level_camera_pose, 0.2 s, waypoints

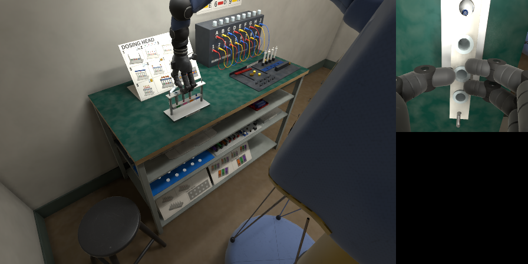R -75 544 876, 0 100 2, 61 1 -79, 10, tips 0 -20 159, 15 13 160, -15 13 160. Base. Camera 1474, 0 68 73, 100 1 0
R481636469500600502561501421010t500500500i500500500m500500500 B500500500

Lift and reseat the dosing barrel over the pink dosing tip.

R481636469500600502561501421006t500502499i500499500m500497498
